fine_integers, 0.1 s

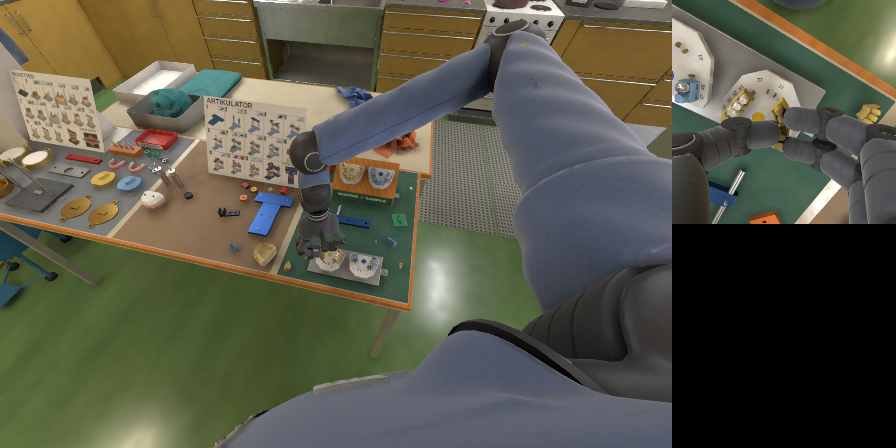R 565 -139 69, 0 0 -100, 15 99 0, 2, tips 0 -15 159, 15 9 159, -15 10 161. Base. Head -20 52. Camera 128 -32 785, 58 -21 -79, -34 -94 0
56536,-13871,6856,-2328,-31285,-33,163,0,-1474,15884,1517,903,15943,-1517,974,16072,0,0,0,-3492,9065

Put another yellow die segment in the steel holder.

56537,-13864,6871,-2324,-31288,-38,0,0,-1150,15666,1517,779,15856,-1517,474,15772,-1,-1,2,-3487,9065
